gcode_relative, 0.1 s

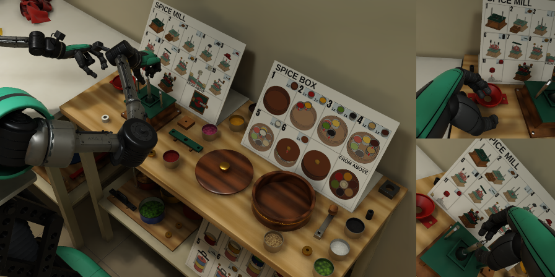R 566 -11 171, 10 1 -99, 97 21 10, 22, tips 15 29 124, 24 65 126, 6 65 125, -10 40 66, -21 39 60. L 524 189 122, 17 -66 -74, -97 -24 -1, 39, tips 15 -20 125, 24 -73 126, 6 -73 125, -10 -40 66, -22 -39 59. Base. Camera -265 -1013 1231, 52 46 -72, 66 -75 0

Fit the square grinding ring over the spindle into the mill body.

T1 G91 G1 X-0.3 Y0.0 Z2.1 A0.0 B0.0 C0.0 S22.5
T2 G91 G1 X0.0 Y0.0 Z0.0 A0.0 B0.0 C0.0 S38.9
